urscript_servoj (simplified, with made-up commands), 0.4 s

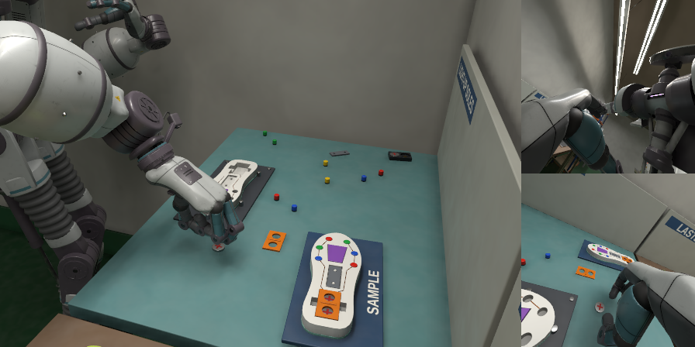R joints 7 88 -46 123 11 -58 116, 421 -524 30, 9 4 -100, 73 -68 4, 19, tips 24 31 134, 25 86 135, 9 55 93. L joints -9 13 -6 133 127 -93 0, 163 39 345, -87 -49 0, -40 72 -57, 119, tips 21 13 152, 30 -130 154, 6 -130 154. Torso joints 569. Base. Camera 395 -1182 525, 16 86 -48, 99 -17 1
right: servoj([0.1287, 1.5326, -0.8077, 2.1428, 0.1921, -1.0063, 2.0257])
right: rq_move(214)
right: set_thumb([0.024, 0.031, 0.134])
right: set_index([0.025, 0.086, 0.135])
right: set_middle([0.009, 0.055, 0.093])
left: servoj([-0.1484, 0.2326, -0.1055, 2.3260, 2.2106, -1.6236, 0.0056])
left: rq_move(0)
left: set_thumb([0.021, 0.013, 0.152])
left: set_index([0.030, -0.130, 0.154])
left: set_middle([0.006, -0.130, 0.154])
set_torso([0.569])
set_base([0.000, 0.000, 0.0000])

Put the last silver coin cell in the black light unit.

right: servoj([0.1440, 1.4711, -0.7985, 2.0996, 0.1960, -1.0164, 1.9754])
right: rq_move(213)
